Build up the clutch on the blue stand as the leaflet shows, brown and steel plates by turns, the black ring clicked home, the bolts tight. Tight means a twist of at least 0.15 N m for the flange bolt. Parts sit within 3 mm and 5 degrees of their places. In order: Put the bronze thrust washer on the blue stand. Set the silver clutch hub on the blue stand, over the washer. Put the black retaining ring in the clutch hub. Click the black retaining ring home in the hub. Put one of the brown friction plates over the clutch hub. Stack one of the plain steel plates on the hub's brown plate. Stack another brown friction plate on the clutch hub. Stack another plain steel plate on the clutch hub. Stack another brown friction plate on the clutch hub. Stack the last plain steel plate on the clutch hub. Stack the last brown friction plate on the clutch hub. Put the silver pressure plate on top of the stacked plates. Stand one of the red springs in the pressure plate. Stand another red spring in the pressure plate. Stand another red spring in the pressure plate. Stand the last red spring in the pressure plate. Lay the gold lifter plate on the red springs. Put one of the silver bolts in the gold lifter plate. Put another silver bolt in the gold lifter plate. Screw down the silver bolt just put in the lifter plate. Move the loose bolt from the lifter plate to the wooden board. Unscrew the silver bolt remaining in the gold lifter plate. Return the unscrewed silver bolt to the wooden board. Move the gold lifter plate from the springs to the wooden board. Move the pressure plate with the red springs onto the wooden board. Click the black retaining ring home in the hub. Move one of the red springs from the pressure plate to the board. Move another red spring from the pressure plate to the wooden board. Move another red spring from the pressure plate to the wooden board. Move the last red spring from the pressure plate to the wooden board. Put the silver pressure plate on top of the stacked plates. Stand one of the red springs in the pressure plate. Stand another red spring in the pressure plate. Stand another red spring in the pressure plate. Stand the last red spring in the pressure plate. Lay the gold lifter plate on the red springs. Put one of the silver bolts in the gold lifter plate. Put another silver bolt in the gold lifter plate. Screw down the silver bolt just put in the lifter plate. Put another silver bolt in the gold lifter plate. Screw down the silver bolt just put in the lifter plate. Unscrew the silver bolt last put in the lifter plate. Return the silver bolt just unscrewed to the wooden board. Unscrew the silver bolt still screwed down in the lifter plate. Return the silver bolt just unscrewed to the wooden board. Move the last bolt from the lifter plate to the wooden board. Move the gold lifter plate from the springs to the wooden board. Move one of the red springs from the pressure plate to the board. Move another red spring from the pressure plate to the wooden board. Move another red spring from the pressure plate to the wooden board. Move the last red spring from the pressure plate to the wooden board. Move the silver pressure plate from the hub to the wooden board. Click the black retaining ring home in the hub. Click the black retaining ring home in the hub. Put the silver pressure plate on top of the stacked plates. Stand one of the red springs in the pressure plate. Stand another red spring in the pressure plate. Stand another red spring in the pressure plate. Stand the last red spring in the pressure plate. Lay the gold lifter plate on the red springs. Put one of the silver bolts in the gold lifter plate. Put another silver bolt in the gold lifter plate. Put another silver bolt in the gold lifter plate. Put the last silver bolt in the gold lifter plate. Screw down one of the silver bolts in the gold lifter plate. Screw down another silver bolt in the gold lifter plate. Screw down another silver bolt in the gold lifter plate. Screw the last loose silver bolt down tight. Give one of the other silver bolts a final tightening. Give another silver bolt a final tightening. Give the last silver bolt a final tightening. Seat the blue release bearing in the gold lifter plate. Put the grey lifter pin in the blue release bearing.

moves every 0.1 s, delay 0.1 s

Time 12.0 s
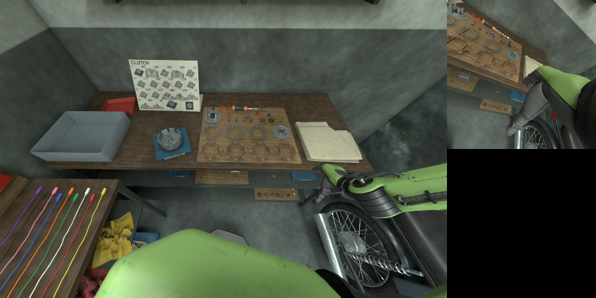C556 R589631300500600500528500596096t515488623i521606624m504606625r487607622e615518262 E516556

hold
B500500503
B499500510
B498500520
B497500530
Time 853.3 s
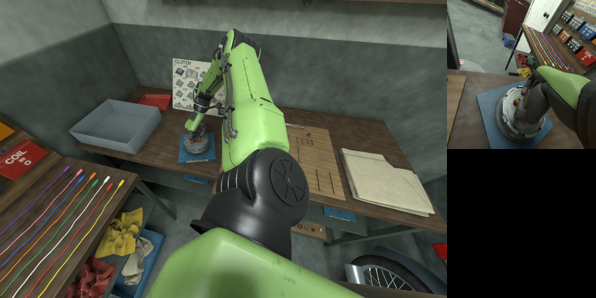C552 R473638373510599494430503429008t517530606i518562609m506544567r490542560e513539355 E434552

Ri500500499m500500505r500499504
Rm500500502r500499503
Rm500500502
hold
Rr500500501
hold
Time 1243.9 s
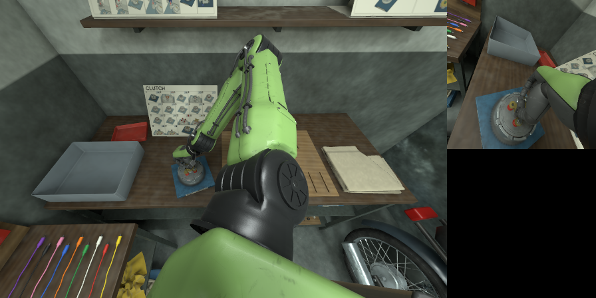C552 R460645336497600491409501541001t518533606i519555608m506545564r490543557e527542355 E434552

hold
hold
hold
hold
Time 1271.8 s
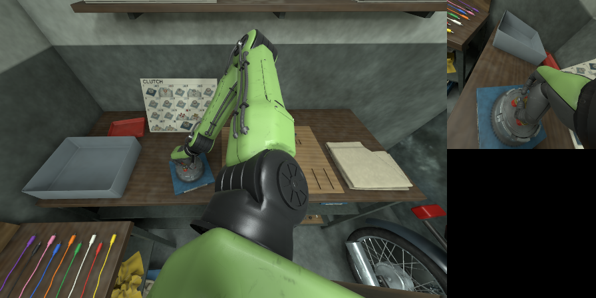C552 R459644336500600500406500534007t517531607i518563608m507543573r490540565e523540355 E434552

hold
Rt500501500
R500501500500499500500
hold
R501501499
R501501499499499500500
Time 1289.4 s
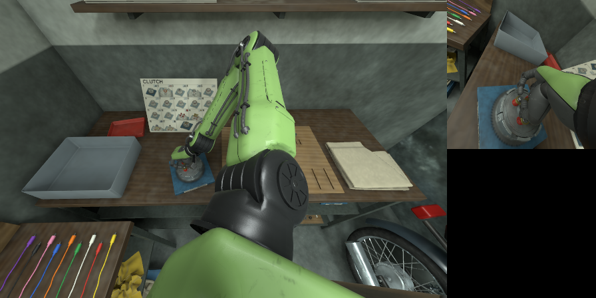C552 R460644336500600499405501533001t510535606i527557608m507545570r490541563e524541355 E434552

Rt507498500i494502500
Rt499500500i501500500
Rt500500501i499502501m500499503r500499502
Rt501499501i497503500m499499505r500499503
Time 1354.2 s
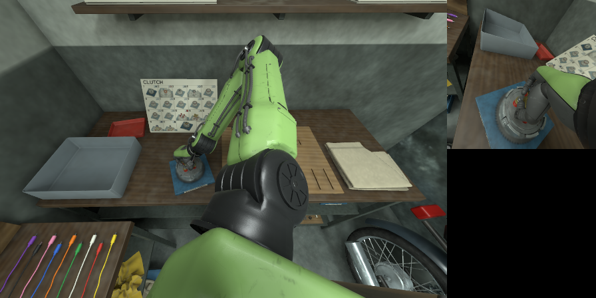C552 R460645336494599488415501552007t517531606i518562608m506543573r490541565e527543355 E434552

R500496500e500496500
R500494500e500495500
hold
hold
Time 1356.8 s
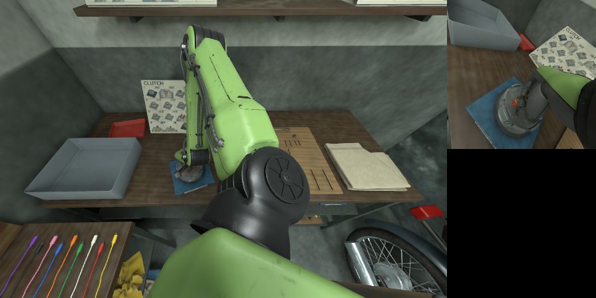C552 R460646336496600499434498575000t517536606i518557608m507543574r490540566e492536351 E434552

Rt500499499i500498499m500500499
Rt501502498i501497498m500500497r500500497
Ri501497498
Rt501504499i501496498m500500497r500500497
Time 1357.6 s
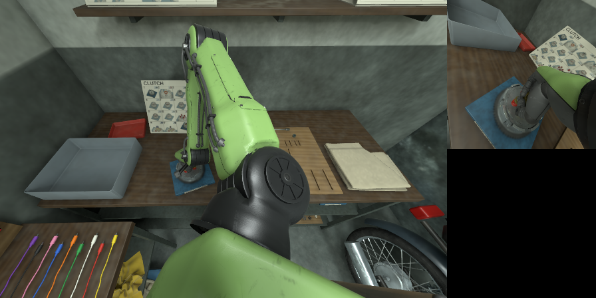C552 R460646336496600499434498575000t518535606i519555608m507543569r490540561e493536351 E434552

Rt501503499i501496499m500500497
Rt500503499
R500500499500499500500t500504498i500496498m500501498r500501499
R499500499501493497500t500505498i500495498r500501499
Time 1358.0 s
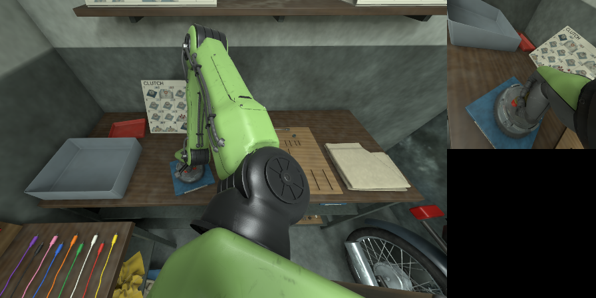C552 R460646336496600499434498575000t518535606i519555608m507544566r490541558e493536351 E434552

R499500500501487495500t501505497i501495497m500501498r500501498
R499499500500484494500t501506497i501494497
R500499500498484495500r500501499
R500499500497484497500m500500499
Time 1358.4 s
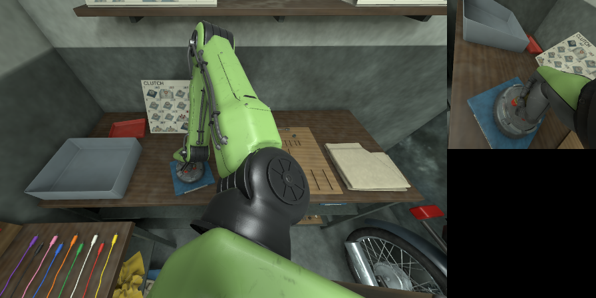C552 R460646336502600500423502564000t518535606i519555608m507545564r490542557e498534352 E434552

R500500500497483499500
R500500500497483500500
R500500499498483501500
R500500499499484503500r500500499
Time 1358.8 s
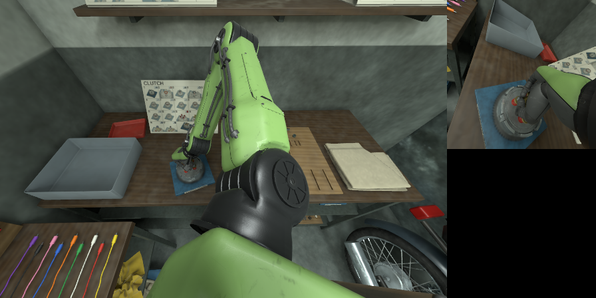C552 R460646336505600497410506542000t518535607i519555608m507545563r490543556e513536354 E434552

R500500499500484504500t501507496
R500500499502483504500
R500500499504483504500
R500500498505484503500
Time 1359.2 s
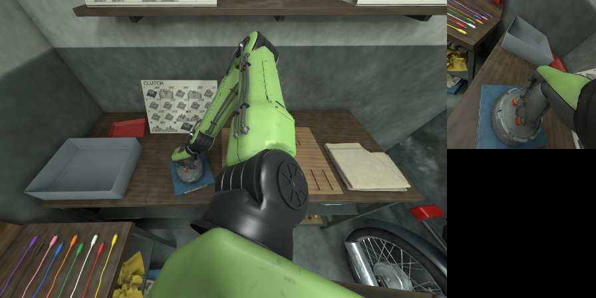C552 R460646336502600498402502519000t518535606i519555608m507545563r490543555e526541355 E434552

R500500498505485501500t500506497
R500500499504491500500
Rt501506497
hold
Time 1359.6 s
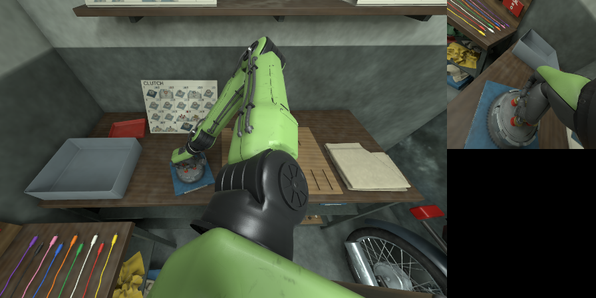C552 R460646336499600505400499499000t517535606i519555608m507545563r490543555e529544354 E434552

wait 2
Rt501503498i501497498
Rt500501500i500499500
Rt500498500i500502500
Rt500497501i500503500
Rt500496500i499504500
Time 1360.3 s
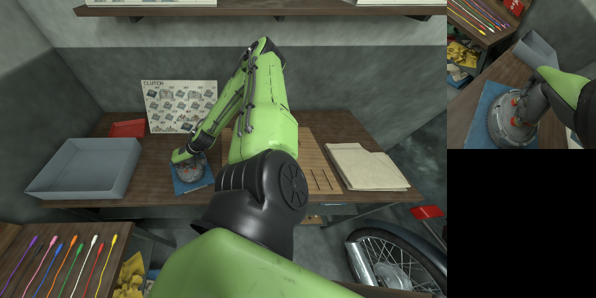C552 R460646336499600505400499499001t517534606i519556608m507545563r490543555e529544355 E434552

Rt500498500i499504500m500500501r500500501
Ri499504500m500499505r500498505
Rm500500506r500497506
Ri500501500m500500506r500497507
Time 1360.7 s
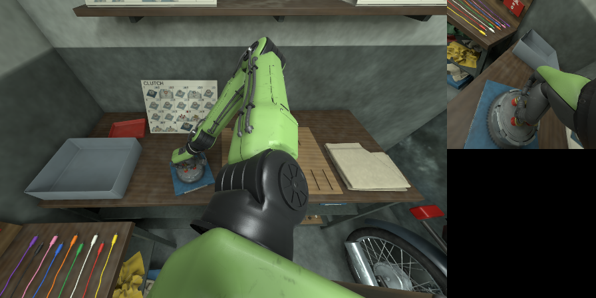C552 R460646336499600505400499499006t517532606i518561608m507544566r490542558e530544354 E434552

Rm499500506r500499506
Rm499499505
Rm500500502
Rm500500502r500500501
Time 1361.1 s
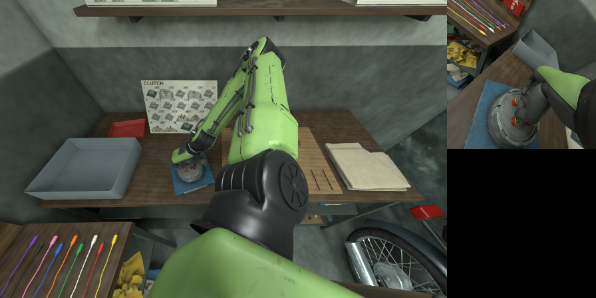C552 R460646336499600505400499499006t517532606i518562608m506544573r490540565e530544354 E434552

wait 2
R500500500497507500500t500501500
R500500500494514499500
R500500500494517498500
R500500501496517497500
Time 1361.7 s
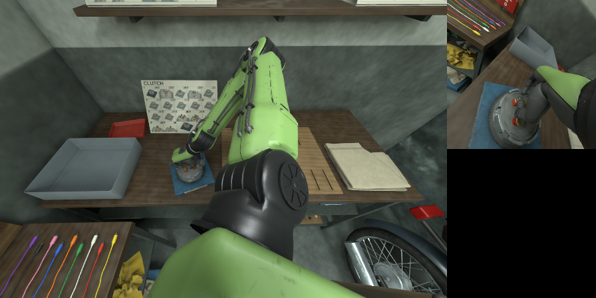C552 R460646336500600501400500509005t517532606i518562608m506543574r490540566e529543355 E434552

R500500501498517497500
R500500500499517497500
R500499500501517497500
R500499499502517498500
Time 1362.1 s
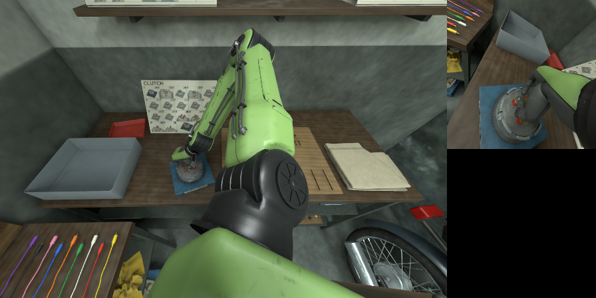C552 R460646336503600496406505534005t517533606i518562608m506543574r490540566e520539355 E434552

R500500499503517499500
R500500499503517501500
R500500500503517503500
R501500499502517504500
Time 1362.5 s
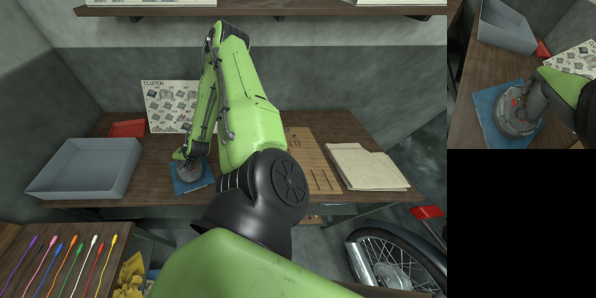C552 R460646336504600498418504557005t517533606i518562608m506543574r490540566e504535353 E434552

R501500499500516506500
R501501500498515506500
R501501500498509504500
hold
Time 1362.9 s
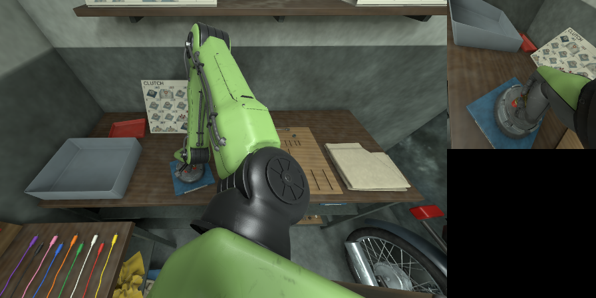C552 R460646336495600498434498575005t517533606i518562608m506543574r490540566e494535351 E434552

hold
R500500500501500500500t500503500i500496500
Rt500504500i500495500
Ri500495500
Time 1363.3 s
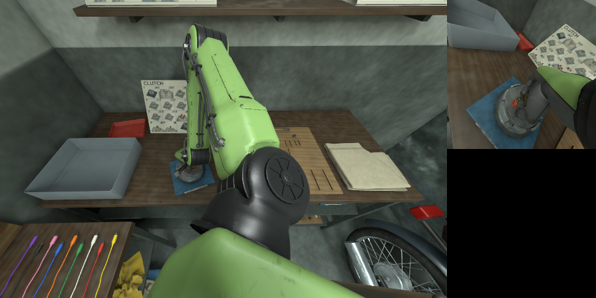C552 R460646336494600498436497577004t517533606i518561608m506543574r490540566e493536351 E434552

Rt500498500i501495500
Ri501495500
Ri501494500
Rt500501499i500498498
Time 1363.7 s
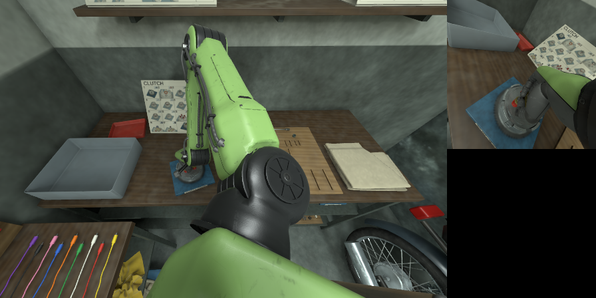C552 R460646336494600499436497577001t517534607i519555609m506543574r490540566e492536351 E434552

Rt500504498i500497497m500500498r500501498
R501500499500499499500t501505498m500500497r500500497
R500500499501493497500t501505498i501495497
R499499500502486494500t501505498i501493497m500500497r500500497
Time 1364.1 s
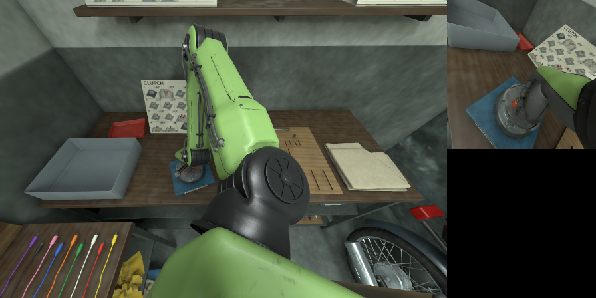C552 R460646336494600499436498577000t517534606i519555608m506544573r490541564e493536351 E434552

R499499500501483494500t500506497i501493496m500500497r500500497
R500500500499482495500m500500497
R500500500497482497500m500500497r500500497
R500500500497482499500
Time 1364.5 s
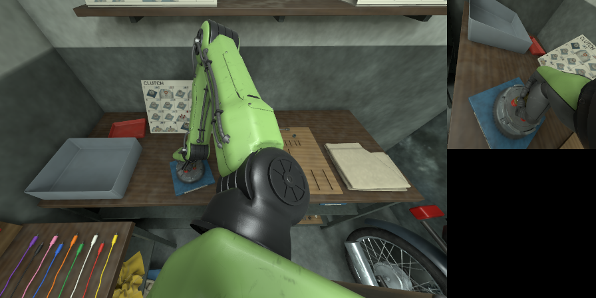C552 R460646336503600499420503560000t517534607i519555608m506544569r490540561e501534353 E434552

R500500500497482500500t501506497i501494497m500500497r500501497
R500500500498482502500
R501500499499482503500m500500497
R501500499501482504500i501493497r500501499
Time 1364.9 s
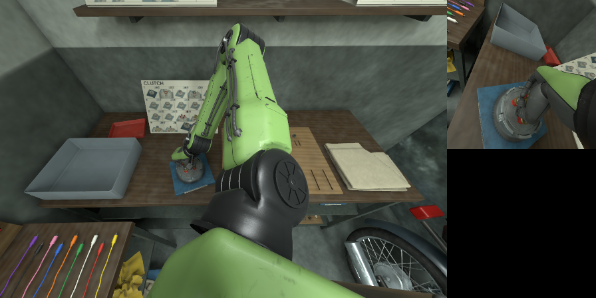C552 R460646336505600496407506536000t517534607i519555608m506544566r490541557e517538355 E434552

R500500499503482504500
R500500499505483503500i501494497m500501499r500501499
R500500499506483502500
R500500499507484501500t501505498i501495498
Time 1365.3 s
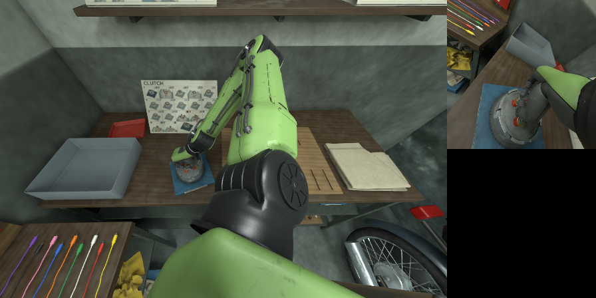C552 R460646336500600501401500510000t517534607i519555608m506544564r490542556e528543355 E434552

R500500499505490501500t500502499i500498499
Rt500499500i500501500m500499501
Rt500497500i500502500
Rt500495501i500504500
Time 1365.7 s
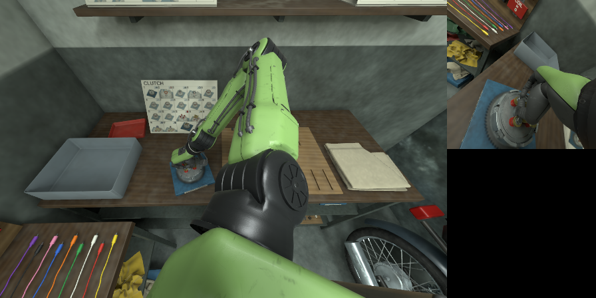C552 R460646336498600508400498494001t517534607i519555608m506544563r490542556e530544354 E434552

Rt500497500
Rt500501500i499505500m500500503r500499504
Rm500500506r500498506
R500500500499501500500m500500506r500498507
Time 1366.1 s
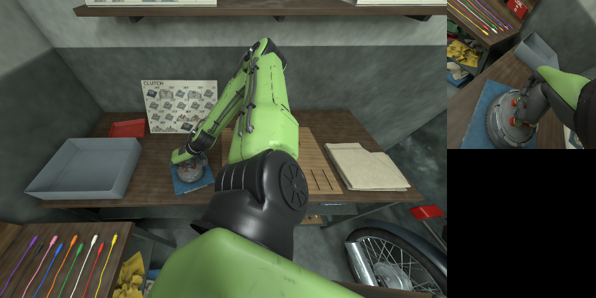C552 R460646336498600507400498495006t517531607i518559608m506544565r490542557e530544354 E434552

R500500501497507499500m500500506r500499506
R501500501494514499500m500500502
R500500500493517499500m500500502
R500500500494517498500m500500502r500500501
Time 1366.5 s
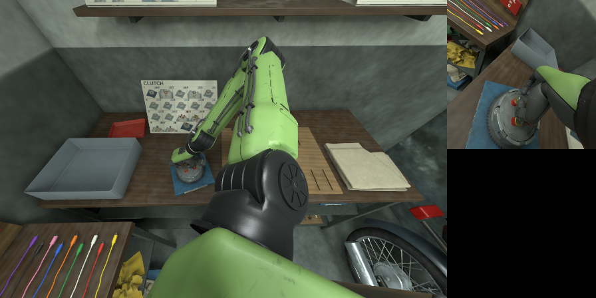C552 R460646336499600503400499505005t517533607i518562608m506543572r490540565e529544355 E434552

R500500501497517497500
R500500500498518496500m500500502
R500500500500518496500
R500499500502518497500
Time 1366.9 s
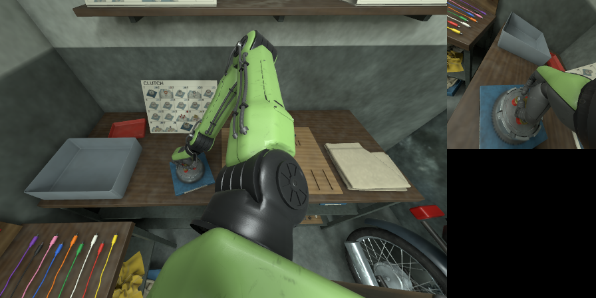C552 R460646336503600496405504531005t517533607i518562608m506543574r490540566e521539355 E434552

R500499500503518499500
R501500499503518501500
R501500499502518503500
R500500499502518504500
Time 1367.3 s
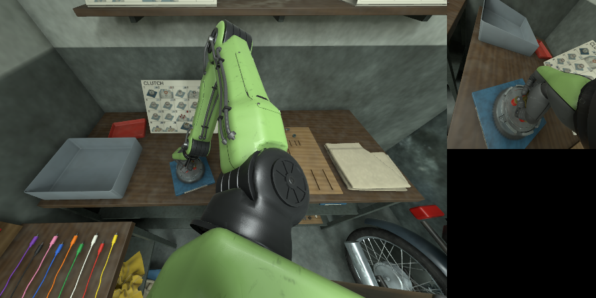C552 R460646336504600498417504556005t517533607i518562608m506543574r490540566e505535354 E434552

R500501500500517506500
R501501499498516506500
R501500500499510504500
hold
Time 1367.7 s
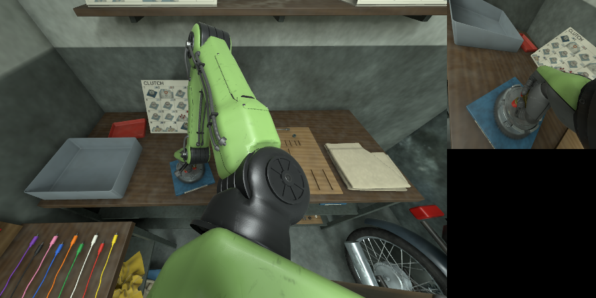C552 R460646336495600498434498575005t517533607i518562608m506543574r490540566e494535352 E434552

R500500500
R500500500500500500500t501504500i501495500
Ri501494500
hold
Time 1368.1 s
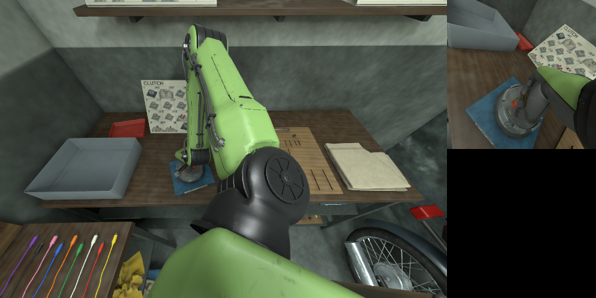C552 R460646336494600498436497577002t517534607i518560609m506543574r490540566e493536351 E434552

Rt500498499i501494499
Ri501494499
Rt500500499i500498499
Rt500504498i500498498m500500498r500500499
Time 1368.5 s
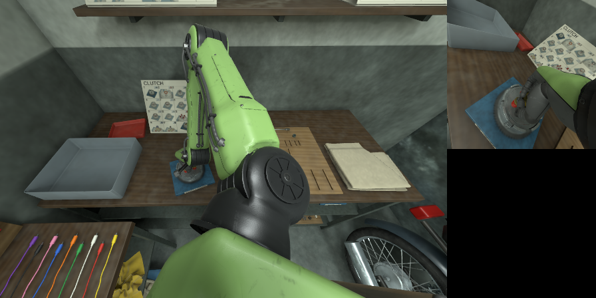C552 R460646336494600499436497577001t518533606i519554609m506543574r490540566e493536351 E434552

Rt501507497i501497497m500500497r500500497
R500500499500499499500i501495497m500500497
R499500499501493497500t501507497i501493496m500500497r500500497
R499500499502486494500m500500497r500500497
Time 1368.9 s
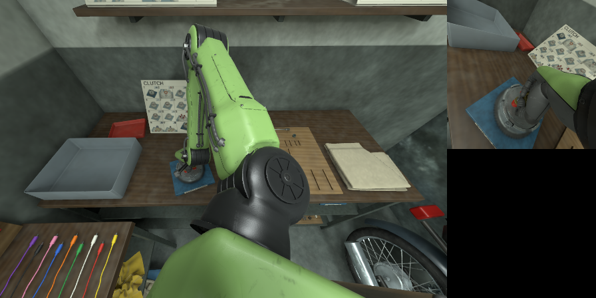C552 R460646336495600498435498576000t518534606i519555608m507543571r490540563e493536351 E434552

R499499500501483493500m500500497
R500500500499482495500m500500497r500500497
R500500500497482497500m500500497r500501497
R500500500497482498500
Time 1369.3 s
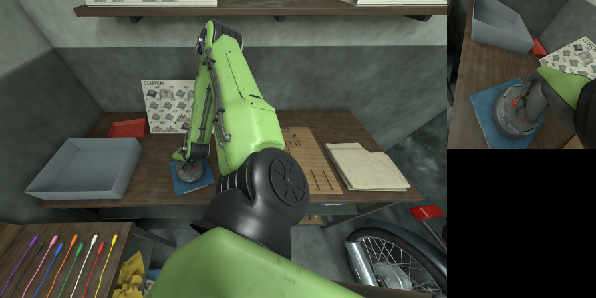C552 R460646336504600499418504557000t518534607i519555608m507543567r490540560e501534353 E434552

R501500500497482500500m500500497r500501498
R501500500498482502500
R501500499499482504500
R500500499501482504500m500501498r500501499
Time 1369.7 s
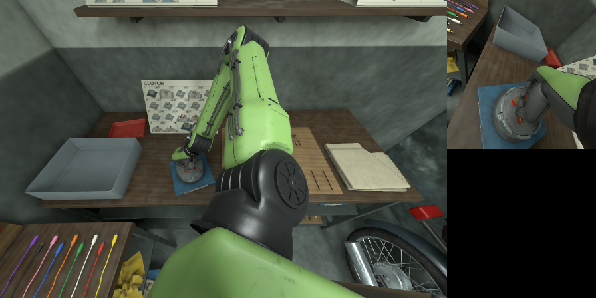C552 R460646336504600496406505533000t518534607i519555608m507543564r490541557e518538355 E434552

R500500499503482504500
R500500498505483503500
R500501498507483502500
R500501499507484501500t500505497i501494497r500501499
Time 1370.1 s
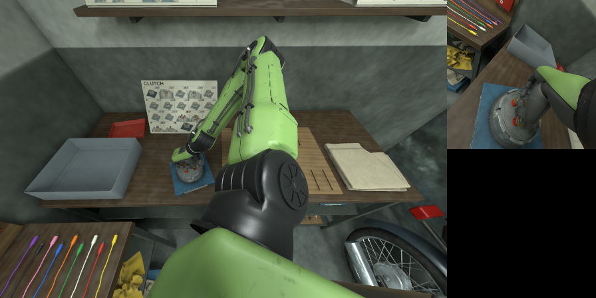C552 R460646336499600502400499507000t518535607i519555608m507544563r490542556e529543355 E434552

R500500499504490500500t500502499i500498499r500501500
Rt500499500i500501500r500499500
Rt500498500i499502500r500499501
Rt500496500i499504500
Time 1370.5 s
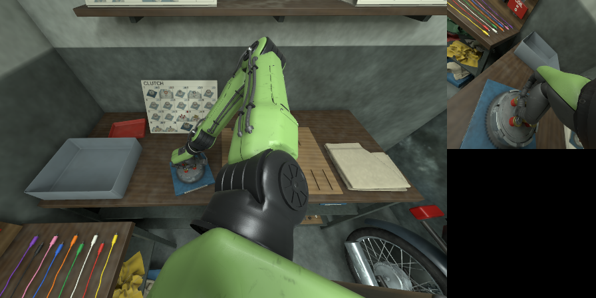C552 R460646336498600507400499494001t518534606i519556608m507544563r490542556e530544354 E434552

Rt500498500
Ri499504500m500499504r500499503
Rt500501500i500503500m500498507r500499505
R500500500m500498507r500498506
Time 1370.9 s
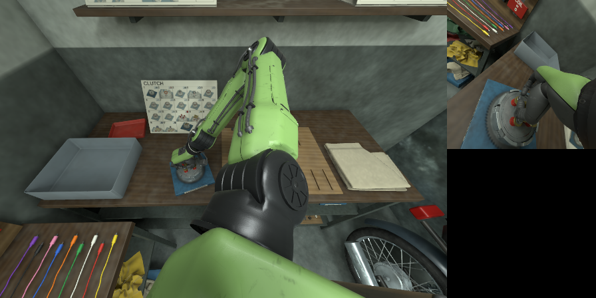C552 R460646336499600507400499495005t518532606i518560608m507544565r490541558e530544354 E434552

Rm500500506r500499506
Rm500501505
Rr500500503
hold
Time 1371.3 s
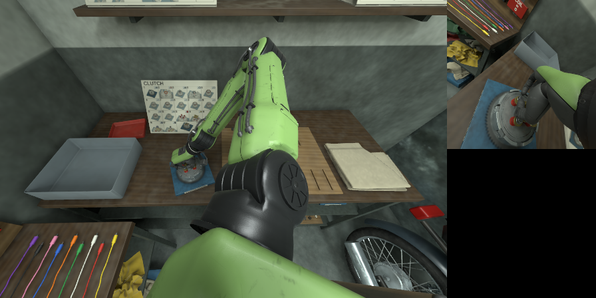C552 R460646336499600507400499495005t518532606i518562608m507543573r490540565e530544354 E434552

R500500500500501500500
R500500500498506500500
R500500501496512500500
R501500501494515499500
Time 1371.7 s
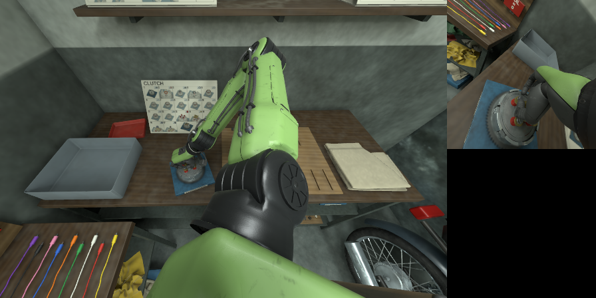C552 R460646336499600505400499501005t518532606i518562608m507543574r490540566e530544354 E434552

R501500501494515498500
R500500500496515498500
R500500500497515497500
R500500500499509498500
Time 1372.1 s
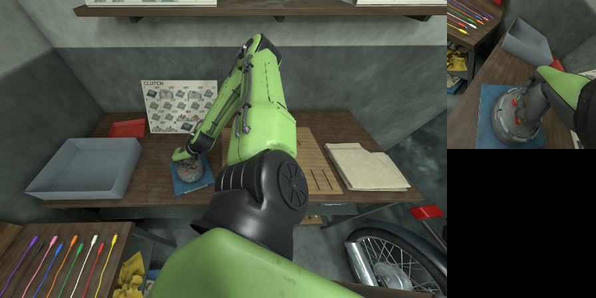C552 R460646336502600497403502524005t518532606i518562608m507543574r490540566e526542355 E434552

R499500500500503499500
hold
Rt500504500i500495500
Rt500505500
